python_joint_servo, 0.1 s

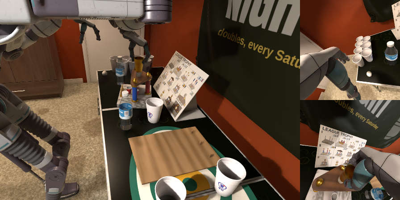R joints 114 2 -103 106 62 -106 139, 582 184 260, 1 1 -100, 81 -58 0, 47, tips 21 24 153, 34 91 154, 9 92 154. L joints -15 31 62 143 47 -90 22, 314 581 284, 2 2 -100, -87 -50 -3, 119, tips 21 14 152, 30 -130 154, 6 -130 154. Torso joints 476. Base. Camera 333 -846 624, 26 81 -52, 96 -28 5
right.servo_j([1.984, 0.041, -1.791, 1.847, 1.080, -1.845, 2.421])
right.gripper.move(0.047)
right.move_thumb(0.021, 0.024, 0.153)
right.move_index(0.034, 0.091, 0.154)
right.move_middle(0.009, 0.092, 0.154)
left.servo_j([-0.259, 0.545, 1.076, 2.496, 0.828, -1.572, 0.377])
left.gripper.move(0.119)
left.move_thumb(0.021, 0.014, 0.152)
left.move_index(0.030, -0.130, 0.154)
left.move_middle(0.006, -0.130, 0.154)
torso.move(0.476)
base.move(0.000, 0.000, 0.000)

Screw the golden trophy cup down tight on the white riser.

right.servo_j([1.959, -0.040, -1.764, 1.677, 1.299, -1.998, 2.766])
right.gripper.move(0.032)
right.move_thumb(0.022, 0.037, 0.151)
right.move_index(0.033, 0.085, 0.154)
right.move_middle(0.009, 0.086, 0.153)
left.servo_j([-0.258, 0.544, 1.075, 2.497, 0.828, -1.572, 0.378])
